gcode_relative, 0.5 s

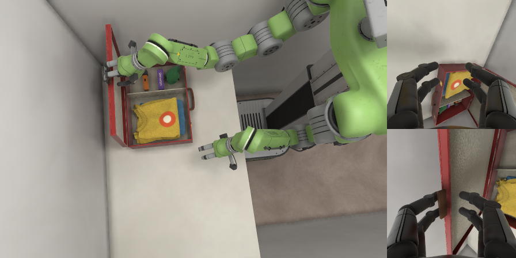R 767 -76 394, 75 1 -66, -66 -1 -75, 34, tips 19 -27 146, 18 23 145, -18 23 145, -18 -25 146. L 436 214 221, 50 1 -87, 85 19 49, 50, tips 19 33 147, 18 -33 147, -18 -33 146, -18 33 147. Base. Camera 507 315 1257, -1 -19 -98, -99 10 -1

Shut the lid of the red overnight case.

T1 G91 G1 X-9.9 Y-0.1 Z-2.2 A0.0 B0.0 C0.0 S28.6
T1 M100 (thumb) 0.0 -0.1 0.4
T1 M100 (index) 0.0 1.8 1.1
T1 M100 (middle) 0.0 1.8 1.3
T1 M100 (ring) 0.0 -2.3 2.0
T2 G91 G1 X0.0 Y0.0 Z0.0 A0.0 B0.0 C0.0 S50.7
